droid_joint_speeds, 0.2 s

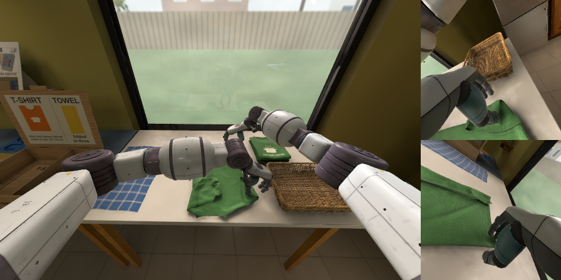R joints 102 25 -73 47 102 -61 -58, 969 -149 35, 5 -1 -100, 36 93 1, 45, tips 21 25 153, 30 91 154, 6 91 154. L joints 101 20 -87 102 67 -54 9, 623 -205 35, -1 1 -100, -27 96 1, 47, tips 21 -24 154, 30 -92 154, 6 -92 154. Torso joints 412. Base. Head 0 35. Camera 233 0 581, 82 0 -57, 0 -100 0

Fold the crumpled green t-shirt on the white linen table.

[-0.02, -0.02, -0.04, -0.04, 0.04, 0.05, -0.05, 0.62, 0.000, 0.000, 0.000, 0.000, 0.000, 0.000, 0.000, 0.000, 0.000, -0.06, -0.01, -0.05, -0.05, -0.06, 0.06, -0.01, 0.60, 0.000, 0.000, 0.000, 0.000, 0.000, 0.000, 0.000, 0.000, 0.000, 0.001, 0.000, 0.000, 0.00, 0.00, 0.00]
